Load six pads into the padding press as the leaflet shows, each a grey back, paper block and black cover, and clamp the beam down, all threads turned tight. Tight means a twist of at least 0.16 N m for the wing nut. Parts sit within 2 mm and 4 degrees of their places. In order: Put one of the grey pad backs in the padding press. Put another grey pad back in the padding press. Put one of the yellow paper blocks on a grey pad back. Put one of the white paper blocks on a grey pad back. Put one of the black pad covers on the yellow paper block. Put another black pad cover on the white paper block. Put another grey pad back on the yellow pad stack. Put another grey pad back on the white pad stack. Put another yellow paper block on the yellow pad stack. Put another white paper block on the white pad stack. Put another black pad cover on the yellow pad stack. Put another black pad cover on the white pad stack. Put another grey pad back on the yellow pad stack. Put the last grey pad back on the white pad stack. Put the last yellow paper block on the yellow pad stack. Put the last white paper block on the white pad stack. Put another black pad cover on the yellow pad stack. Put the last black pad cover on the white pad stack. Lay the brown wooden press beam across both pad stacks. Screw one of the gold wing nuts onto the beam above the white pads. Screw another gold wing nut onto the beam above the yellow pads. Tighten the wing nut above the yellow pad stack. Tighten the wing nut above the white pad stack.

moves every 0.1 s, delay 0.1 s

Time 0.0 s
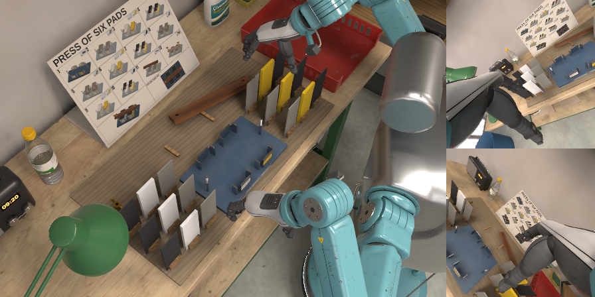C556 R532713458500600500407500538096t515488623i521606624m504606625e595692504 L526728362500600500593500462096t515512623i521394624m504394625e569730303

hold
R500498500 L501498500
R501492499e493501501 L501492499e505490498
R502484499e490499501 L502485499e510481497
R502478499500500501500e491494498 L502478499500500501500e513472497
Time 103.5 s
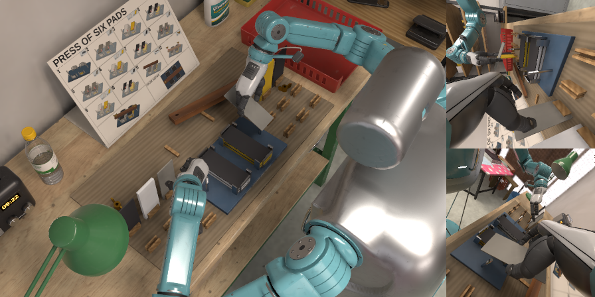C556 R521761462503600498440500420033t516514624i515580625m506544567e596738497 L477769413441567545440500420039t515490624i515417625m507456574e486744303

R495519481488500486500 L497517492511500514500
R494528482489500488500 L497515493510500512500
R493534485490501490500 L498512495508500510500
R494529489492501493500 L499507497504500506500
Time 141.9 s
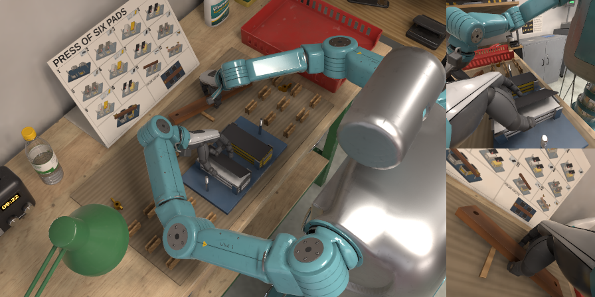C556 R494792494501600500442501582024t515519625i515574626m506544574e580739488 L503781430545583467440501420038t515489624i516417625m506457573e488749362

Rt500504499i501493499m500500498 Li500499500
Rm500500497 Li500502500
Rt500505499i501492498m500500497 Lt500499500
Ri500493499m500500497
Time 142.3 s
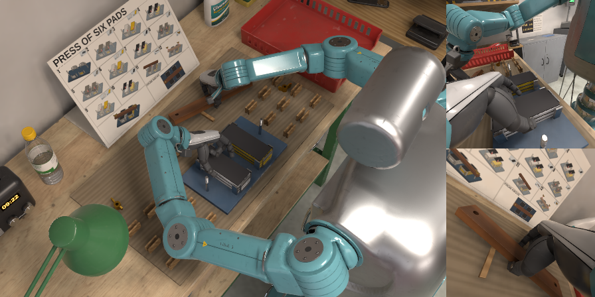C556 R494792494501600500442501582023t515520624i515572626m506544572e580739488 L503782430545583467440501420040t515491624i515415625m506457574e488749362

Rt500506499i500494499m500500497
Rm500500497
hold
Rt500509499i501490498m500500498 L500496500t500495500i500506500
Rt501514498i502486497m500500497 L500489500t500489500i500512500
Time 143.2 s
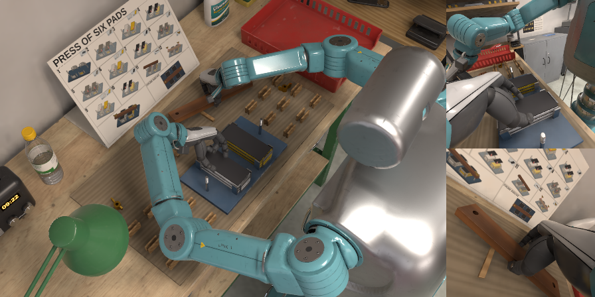C556 R494789494501600500442501582022t515521624i515571625m506544565e580738489 L500775429542585470441501419021t515479624i515429625m506457574e486747359

R510466465501494499500e502487506 L454499482507497510500t500498500e487489478
R512470455501492499500e499488504 L453503482506497510500i501503500
R513477450500492499500e497493501 L453505482506497509500t500499500i500501500
R514482449500492499500e493496497 L453506483506498509500t500498500i500502500
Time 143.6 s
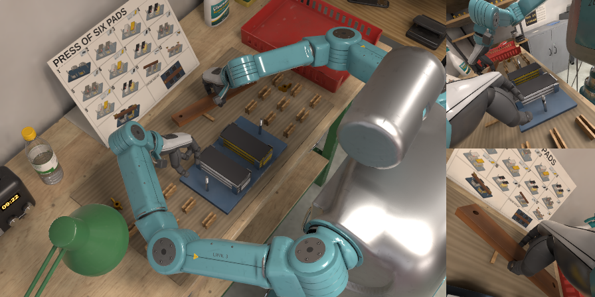C556 R498776481501600501435500576022t515521624i515571625m506545563e581733491 L481774421531593480444500417017t515476624i515432625m507457574e481742350

R514485447500492498500e490497494 L452507483506498509500t501493499i501506499m500500498
R515488446501492498500e486498491 L453507483506498509500t500499500i500501500m499500500
R514492446501492499500e484501488 L453508483506497510500i499498500m500500501
R514497446500492499500e482501486 L454510483506497510500
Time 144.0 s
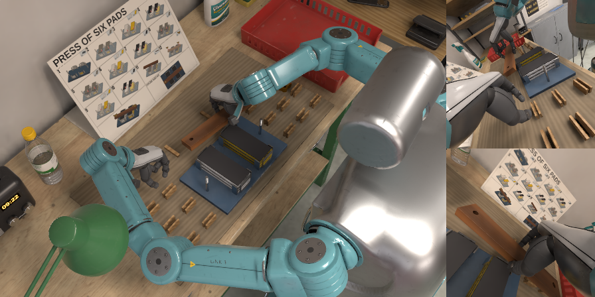C556 R505770459502600502427500568022t515521624i515571625m506545563e578732489 L461777413519597489447500415011t515472624i516436625m506457573e479739345

R512502454500493499500e483495488 L455512483506498510500
R509504467500495499500e486489493 L457513484505498509500
R505504482500497499500e491490496 L464511487504498508500
R502501493e496495498 L475509492503498506500
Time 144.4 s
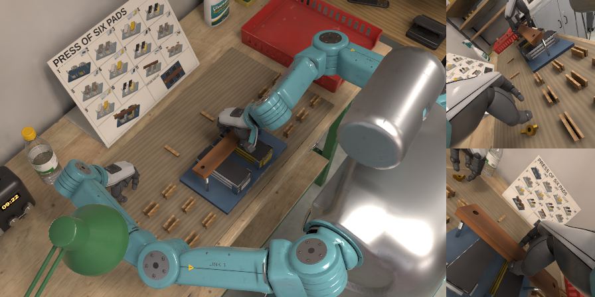C556 R511770441502600503421500561022t515521624i515571625m506545563e571730484 L442782406506600497450500413015t515474624i515432625m507457574e477737343

Re500498500 L487505495502499504500
L495502498
R500500500
hold
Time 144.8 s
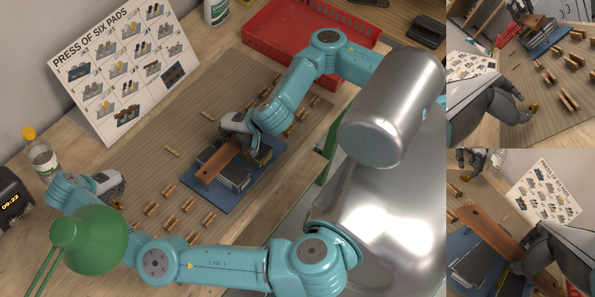C556 R512770439503600503420500560022t515521624i515571625m506545563e570729484 L434784403500600500451500413015t515474624i515432625m507457574e477736344

hold
R502499499504499507500 L500504501
R503499499508499513500 L500508502500501499500
R503501500506499510500 L500513502
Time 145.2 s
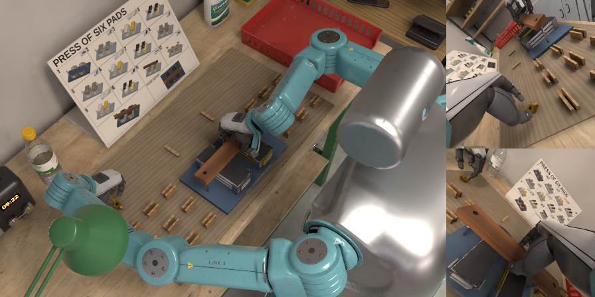C556 R512770439499600505420496560022t515521624i515571625m506545563e571729484 L434785403500600500451500413015t515474624i515432625m507457574e477736344

R501503500 L500515501
R500504500t500512498 L500515500
R500505499 L500511500
R500505500 L500506500
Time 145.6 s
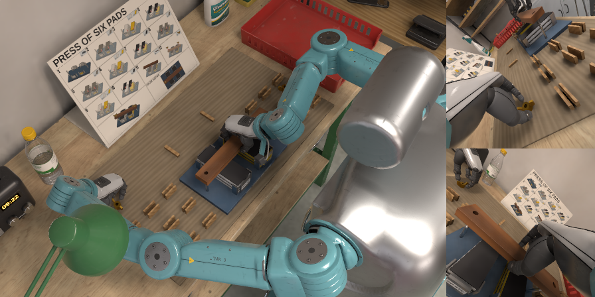C556 R512771439490599510420486558022t515521624i515571625m506545563e571731484 L434791404501600500451500413015t515474624i515432625m507457574e478737348

R500505500
hold
L500500500
Rt501513498i501488498
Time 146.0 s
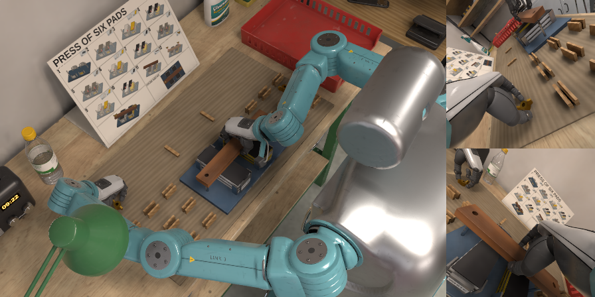C556 R512773439490599510420486559022t515520624i515571625m506545563e572732484 L434792404501600500451500413015t515474624i515432625m507457574e478737348

Lt500495500i500504500
hold
Li500504500
Lt500496500i500504500
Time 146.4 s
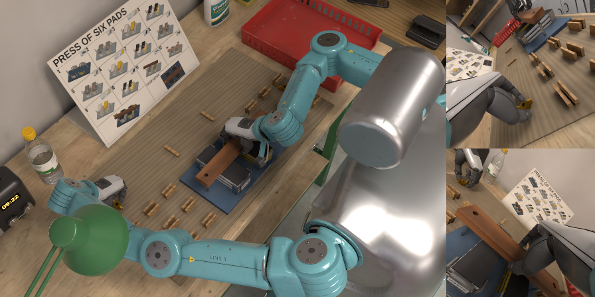C556 R512773439490599510420486558022t515520625i515571626m506545563e572732484 L434792404501600500451500413010t515471624i515435625m507457574e478737348

Li501504500
Lt500496500i501504500
Lt500498499i500502499
R500500500 Lt501494498i501506498m500500498
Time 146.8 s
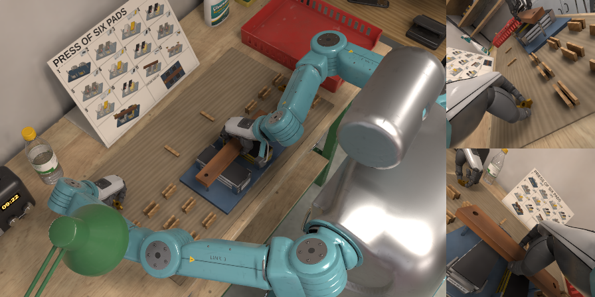C556 R512773439490599510420486558022t515520625i515571626m506545563e572732484 L434792404501600500451500413006t515468625i516438626m507457574e478737348

Lt501490497i501510497m500500497
Lt501489497m500500497
Lt501489497i501510497m500500497
Lm500500497
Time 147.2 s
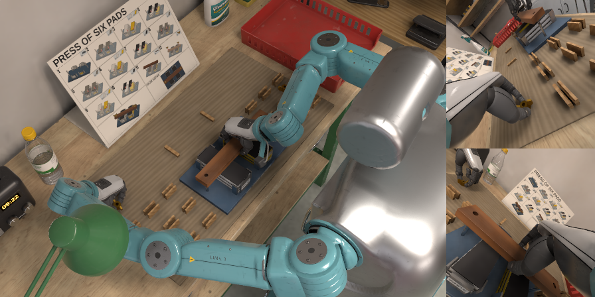C556 R512773439490599510420486558022t515520625i515571626m506545563e572732484 L434792404501600500451500413005t515467624i516439625m507456572e478737348

Li502510497m500500497
Lm500500497
hold
Lm500500497
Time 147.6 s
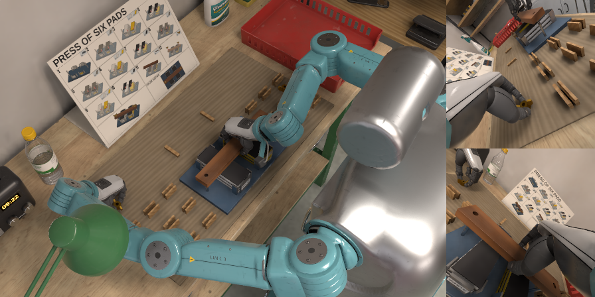C556 R512773439490599510420486558022t515520625i515571626m506545563e572732484 L434792404501600500451500413005t515467624i516439625m507456568e478737348

R500501500
R500503500t501514497i502487497 Lm500500497
R500507500500500501500
R501510500
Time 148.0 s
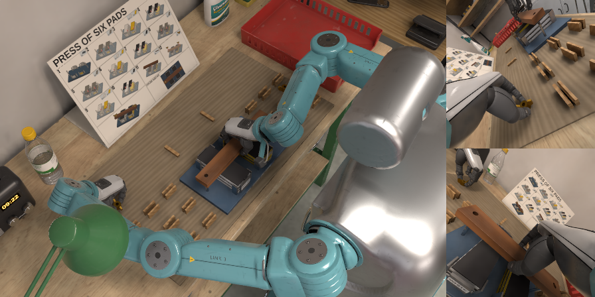C556 R512774439490599510420486558022t515521625i515571626m506545563e572732484 L434792404501600500451500413005t515467624i516439625m507456565e478737348

R501511500501500501500 Lt502489497m500499498
R500509500
R500506499t500508499i501493499e500500500
R500503499t500501500i500499500
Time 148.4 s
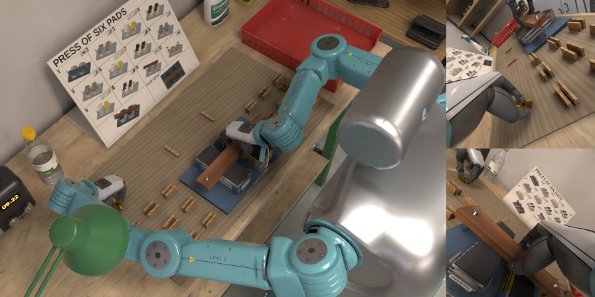C556 R512778439489599511420484558022t515521624i515571626m506545563e573735484 L434792404501600500451500413005t515467624i516439625m507455563e478737348

R500501500500500501500t500499500i500501500
Rt500499500i500501500
Rt500498500i500502500
R500500500t500497500i500503500
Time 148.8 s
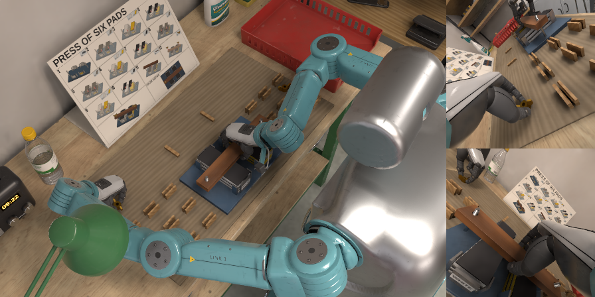C556 R512779439488599511420484558025t515519625i515573626m506545563e573734484 L434792404501600500451500413005t515467624i516439625m507455562e478737348

Rt500493500i500508500m500499504
Rt500495500m500500506
Rm500500506
Ri500501500m500500506
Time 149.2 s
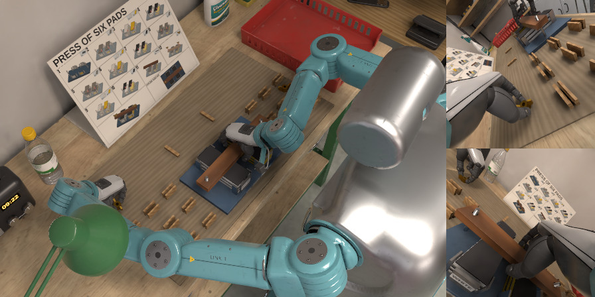C556 R512779439488599511420484558034t515513625i515580626m506544568e573734484 L434792404501600500451500413005t515467624i516439625m507455562e478737348

Rt500501500m500499505
hold
Rm500500502
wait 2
R500491500t500505500i500495500 L500493500
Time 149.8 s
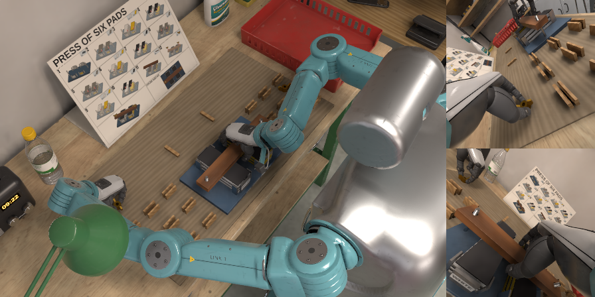C556 R512779439488599511420484558033t515514625i515581626m506544574e573734484 L434792404501600500451500413005t515467624i516439625m507455562e478737348

R501483501500499500500t500511500i500490500 L502486501
R503481505500495499500t500502499i500497499 L510480502500496500500
R506484510499490499500t500506499i501493499m500500499 L520479503500492500500
R508487514499486499500t500508498i501491498m500500497 L530479504500490500500
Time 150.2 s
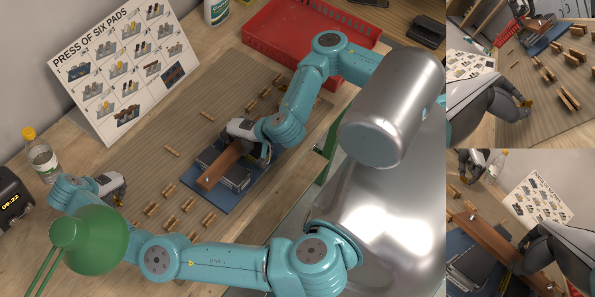C556 R512774440488599510419484556023t515520625i515574626m506544574e573732486 L436787404500600500452500412005t515467624i516439625m507455562e478738344

R511491517499483499500t501510499i501491499 L539479506500488500500t502490497i501509497
R512493519499482499500t500500501i500499501m500500502e540487524 L546481507500487500500e502507463
R513495520499481498500t500497501i500502501m500500503e543487522 L548483507501487499500
R513497521499480498500t500502500i500497500m500500501e545489519 L549485507501487499500
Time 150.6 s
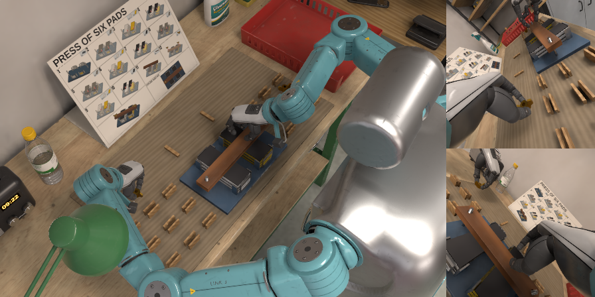C556 R516769447487599506408486536012t515527624i516566625m506544572e587727496 L451779407499600499468499405005t516467624i516439625m507455562e479742327

R513498523499480499500t500500501i499500500m500500501e545490514 L548486507500487499500
R514501524500481498500t500500501i499501500 L549488507500487499500
R515502525500481498500t500499500 L549488508501487499500
R515504525500480498500 L548491507501487499500
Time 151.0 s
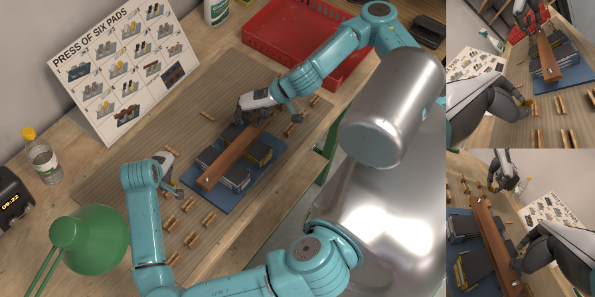C556 R522768456489599503401489508014t515526625i515567625m507543574e605722503 L471773411499600499487499401005t516467624i516439625m507455562e480743320

R515504526500480498500 L546493507500488499500
R515505526500481498500 L538496506500490499500
R515505526500481499500 L526498504500493499500
R515505526501480499500 L515500502500496499500
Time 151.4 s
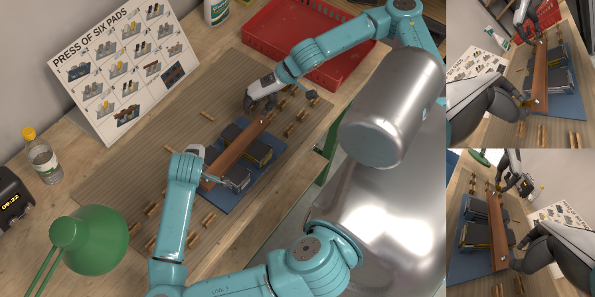C556 R528770467492600500402492479015t515526624i515568625m507543575e620719505 L490770414500600500504500400005t516467624i516439625m507455562e481745323

R515505526501480498500
R515505525500480498500
R515505525500480498500
R516505525501480498500
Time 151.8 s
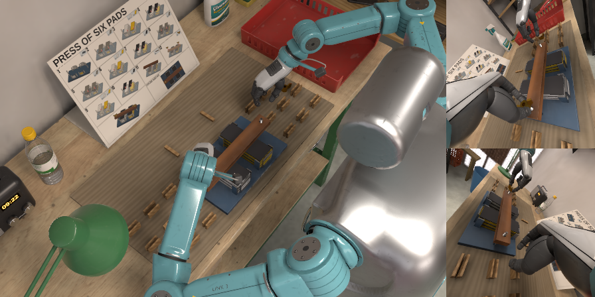C556 R534772478494600498412494453015t515526624i515568625m507543575e627719505 L494770415500600500508500400005t516467624i516439625m507455562e481746324

R516505525501480498500
R515506525501480498500
R515508525501480499500
R515510525501480498500e489502501
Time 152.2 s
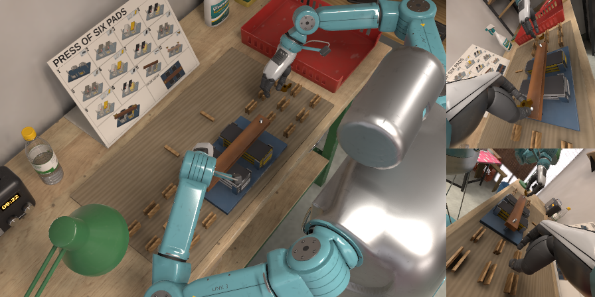C556 R540774489496600498429496430015t515526624i515568625m507543575e627721505 L494770415500600500508500400005t516467624i516439625m507455562e481746324

R515512525501480498500e487502501 L500500500500499501500
R514513524501481499500e485504501
R515515524502481499500 L500500500500500500500
R513514521502482499500
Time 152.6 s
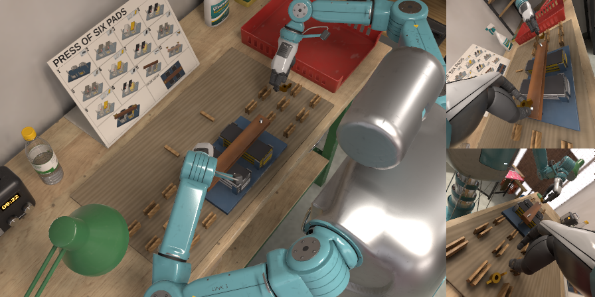C556 R546779500498600498452497412015t515526624i515568625m507543575e622723505 L494770415500600500509500400005t516467624i516439625m507455562e481746324

R510512516502486498500
R506507510501491499500
R503503505
hold
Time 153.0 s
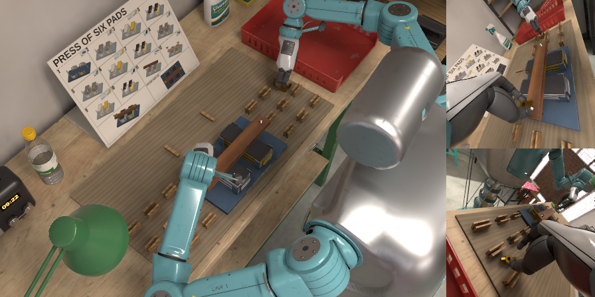C556 R550784507500600499471499404015t515526624i515568625m507543575e617725505 L494770415500600500508500400005t516467624i516439625m507455562e481746324

hold
hold
R499502500501503500500
R499503500501505500500
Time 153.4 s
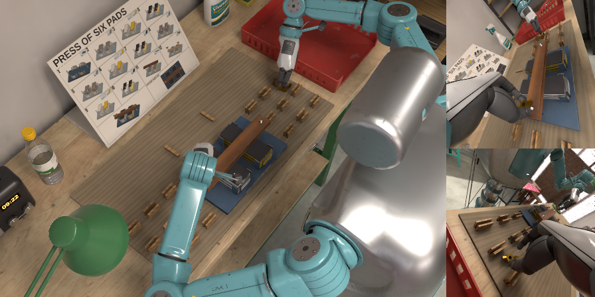C556 R550784508500600500471500404015t515526624i515568625m507543575e617725505 L494770415500600500508500400005t516467624i516439625m507455562e481746324

R500506501500508499500
R499510501500510499500
R499514500501507500500
R500515500
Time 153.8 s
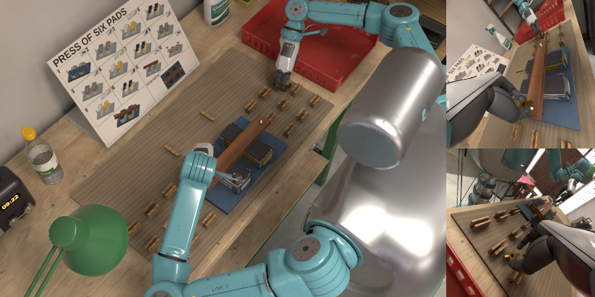C556 R550788508501600500460501408015t515526624i515568625m507543575e619726505 L494770415500600500508500400005t516467624i516439625m507455562e481746324

R500513500
R500509500
R500505500
hold
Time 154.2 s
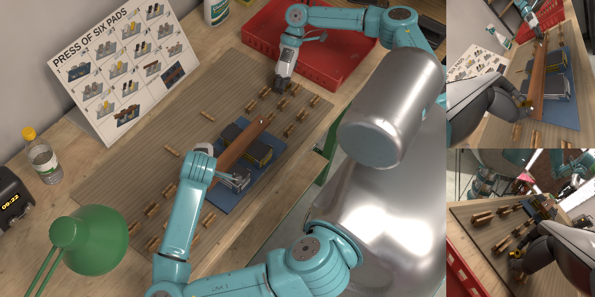C556 R550792508500600501460501409015t515526624i515568625m507543575e619728504 L494770415500600500508500400005t516467624i516439625m507455562e481746324

hold
Rt500503500i500498500
Rt500505500i500496500
Ri500496500
Rt500504500i500495500
